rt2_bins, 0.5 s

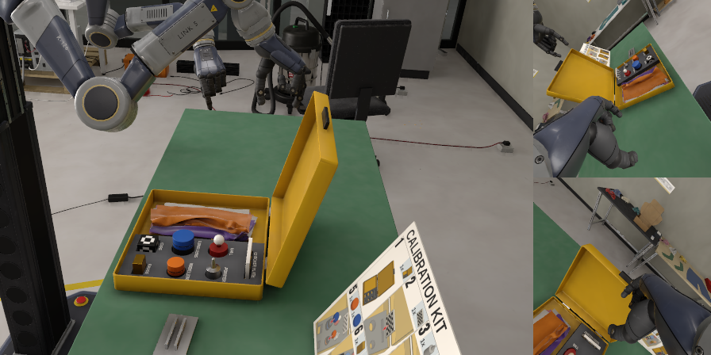R 581 -129 386, -7 0 -100, 98 21 -7, 36, tips 15 12 125, 15 82 125, 6 44 74, -10 41 66, -22 39 59. L 365 218 233, 10 4 -99, -35 94 0, 46, tips 15 -5 124, 15 -89 125, 6 -43 74, -10 -41 66, -21 -39 59. Base. Camera 629 -1108 771, -6 86 -50, 99 10 6

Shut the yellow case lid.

0 196 129 130 125 135 96 158 128 128 128 128 128 128 128 128 128 128 128 128 128 128 128 128 128 128 128 128 128 131 128 128 128 128 128 128 128 128 128 128 128 128 128 128 128 128 128 128
